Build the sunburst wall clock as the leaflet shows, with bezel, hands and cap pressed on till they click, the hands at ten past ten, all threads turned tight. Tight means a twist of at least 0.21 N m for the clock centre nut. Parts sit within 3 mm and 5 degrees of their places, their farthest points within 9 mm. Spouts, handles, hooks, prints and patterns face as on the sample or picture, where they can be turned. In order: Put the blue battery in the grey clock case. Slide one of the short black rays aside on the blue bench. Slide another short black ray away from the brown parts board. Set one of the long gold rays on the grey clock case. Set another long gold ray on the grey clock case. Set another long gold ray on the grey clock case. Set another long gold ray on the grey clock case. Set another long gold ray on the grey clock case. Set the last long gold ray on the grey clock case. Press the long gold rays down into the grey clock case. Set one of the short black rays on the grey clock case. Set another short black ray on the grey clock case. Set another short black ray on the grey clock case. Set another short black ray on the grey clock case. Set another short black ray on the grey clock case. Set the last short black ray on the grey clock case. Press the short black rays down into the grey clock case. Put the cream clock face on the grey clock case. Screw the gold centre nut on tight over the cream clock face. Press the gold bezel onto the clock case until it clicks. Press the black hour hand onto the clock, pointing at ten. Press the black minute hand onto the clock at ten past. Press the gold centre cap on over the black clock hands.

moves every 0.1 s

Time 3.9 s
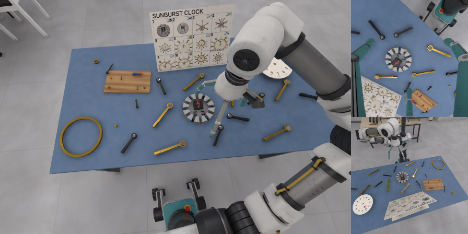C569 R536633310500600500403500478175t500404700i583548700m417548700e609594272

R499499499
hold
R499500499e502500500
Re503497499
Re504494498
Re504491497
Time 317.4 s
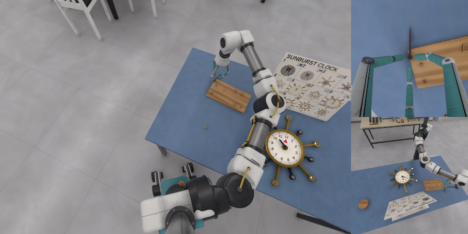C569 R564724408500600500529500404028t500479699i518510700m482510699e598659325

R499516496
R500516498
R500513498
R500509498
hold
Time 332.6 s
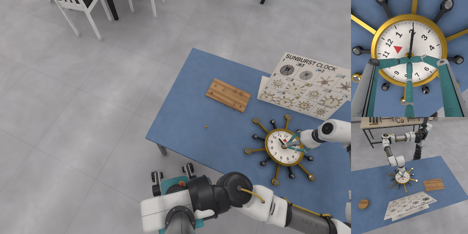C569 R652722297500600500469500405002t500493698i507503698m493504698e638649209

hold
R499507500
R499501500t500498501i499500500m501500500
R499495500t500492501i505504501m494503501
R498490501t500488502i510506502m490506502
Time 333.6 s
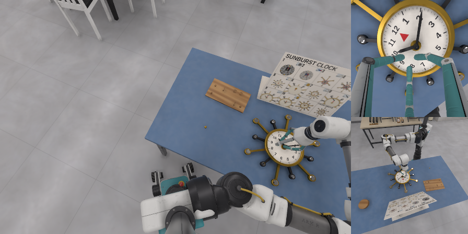C569 R639719299500600500469500405027t500480700i517510700m483510700e636647209

R425499521e510502528
R421499522e512502537
R419499522e513503544
R419499523e513504554
R419499523e512506562
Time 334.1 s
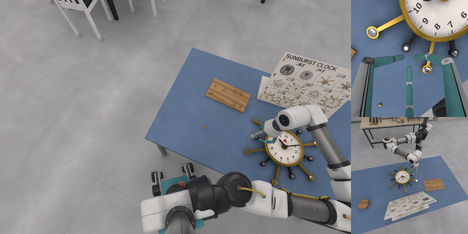C569 R607719309501600500470500405027t500480700i517510700m483510700e641648225

R419499523500499501500e509507570
R419499523e505509577
R419499522
R419499522
R419499522
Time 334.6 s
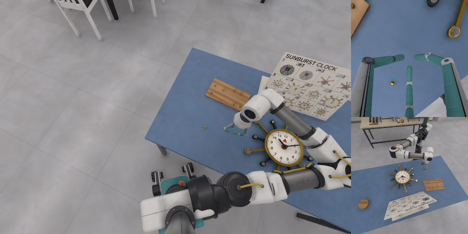C569 R574719318500600500471500404027t500480700i517510700m483510700e643652259

R420500522
R425507520501499500500
R433514517
R449518512
R466517508
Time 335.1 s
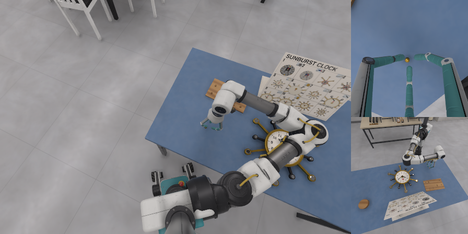C569 R547724326501600500472500404027t500480700i517510700m483510700e630659294

R482511504500500501500
hold
hold
hold
hold
hold
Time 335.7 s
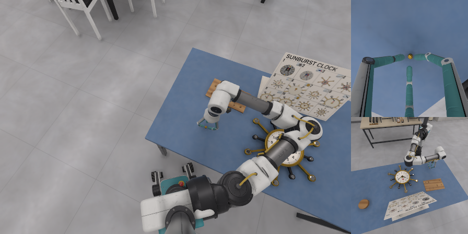C569 R544726327500600500472500404027t500480700i517510700m483510700e627660298

R499499498
hold
R500499498
R500499498
hold
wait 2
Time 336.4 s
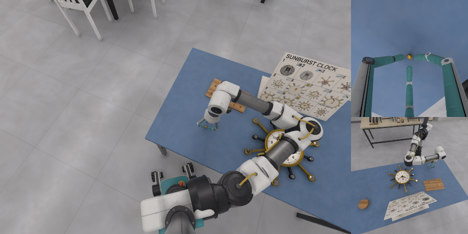C569 R544726326500600500472500404027t500480700i517510700m483510700e627660298

R499505499
R500512499
R500517498
R500517498e503502495
R499514498e503500496
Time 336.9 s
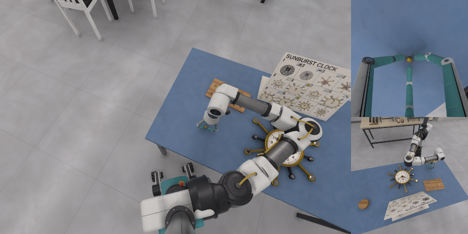C569 R544731326500600500472500404027t500480700i517510700m483510700e627661298

R499509499
R499505499
hold
R499500499
hold
Rt500501500
hold
Rt500506500i495497500m505498500
